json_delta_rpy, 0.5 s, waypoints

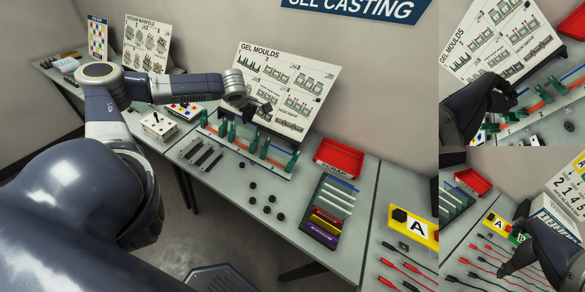R 452 -359 203, 0 0 -100, 100 0 0, 96, tips 15 -12 123, 21 106 124, 4 106 125, -13 107 122, -28 104 102. L 575 280 171, 3 9 -100, -100 -1 -3, 0, tips 15 -42 124, 23 -54 125, 6 -54 125, -10 -42 56, -22 -42 51. Base. Head 37 49. Camera 95 47 618, 52 40 -75, 60 -80 0

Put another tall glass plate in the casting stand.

{"right": {"position": {"x": 0.0, "y": -0.2, "z": -0.1}}, "left": {"position": {"x": 2.5, "y": -1.0, "z": -11.0}, "rotation": {"roll": 0.6, "pitch": -0.7, "yaw": -0.5}, "thumb": {"thumb_x": 1.1, "thumb_y": -14.0, "thumb_z": -5.1}, "index": {"index_x": -0.5, "index_y": 6.3, "index_z": -2.4}, "middle": {"middle_x": -1.0, "middle_y": 7.2, "middle_z": -4.0}, "ring": {"ring_x": -0.1, "ring_y": 0.2, "ring_z": 0.6}, "little": {"little_x": 0.4, "little_y": 0.1, "little_z": 0.5}}}
